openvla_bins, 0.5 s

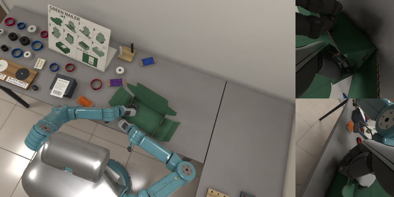R -119 157 1355, 14 8 99, -81 -56 16, 0, tips 16 43 123, 21 53 124, 4 50 122. L -102 42 1425, 5 -45 89, -94 -33 -12, 0, tips 15 -41 123, 22 -53 119, 4 -53 116. Base. Camera 1381, 5 -36 -93

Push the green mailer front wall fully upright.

134 118 129 128 128 128 0 128 128 128 128 128 128 129 128 127 128 128 128 128 128 128 0 128 128 128 128 128 128 128 128 128 128 128 128
